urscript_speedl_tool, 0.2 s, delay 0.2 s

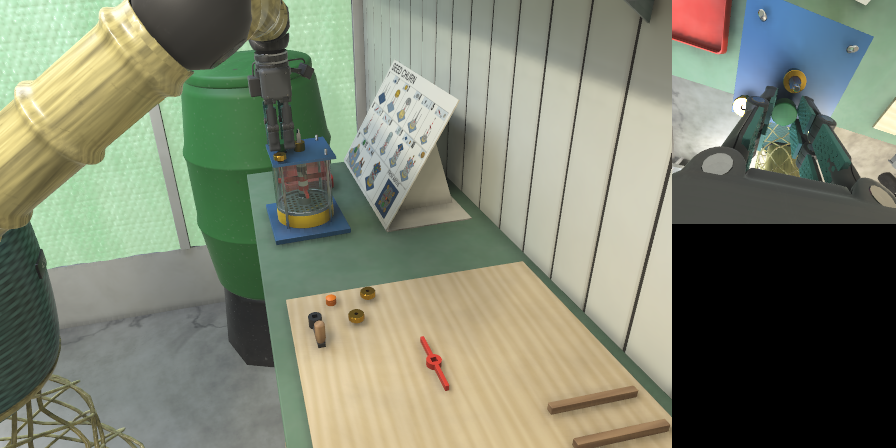R -136 356 1049, 0 100 1, 24 1 -97, 27. Base. Camera 555, -3 47 88, 100 6 0

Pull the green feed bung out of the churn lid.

speedl(in_tool([0.049, 0.001, -0.109, 0.00, 0.00, 0.00]), a=5)
rq_move(255)
set_base([0.000, 0.000, 0.00])
